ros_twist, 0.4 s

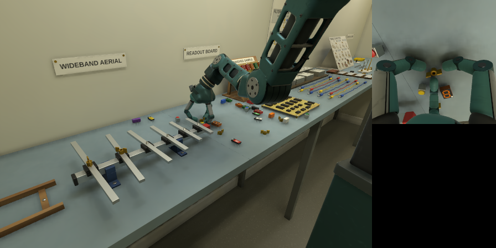R 502 25 0, 0 0 -100, -42 -91 0, 36, tips 0 -26 136, 23 13 137, -23 13 137. Base. Camera -196 384 368, 83 -34 -44, -38 -92 0

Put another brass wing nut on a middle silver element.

twist: {linear: {x: 0.000, y: 0.000, z: -0.002}, angular: {x: 0.00, y: 0.00, z: 0.00}}
gripper: {position: 0.027}
thumb: {thumb_x: 0.000, thumb_y: 0.013, thumb_z: 0.000}
index: {index_x: -0.011, index_y: -0.007, index_z: 0.001}
middle: {middle_x: 0.012, middle_y: -0.007, middle_z: 0.000}
cmd_vel: {linear: {x: 0.000, y: 0.000}, angular: {z: 0.000}}
